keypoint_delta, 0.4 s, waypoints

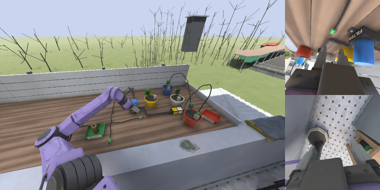R 553 174 -102, 0 100 0, 75 0 -66, 94. L -43 453 517, 61 76 23, -42 6 91, 32. Base. Head 41 33. Camera 548, 0 54 84, 100 0 0

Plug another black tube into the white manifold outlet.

R500499500500500500501500500 L461534495527485489509491483 B500500500 E499500
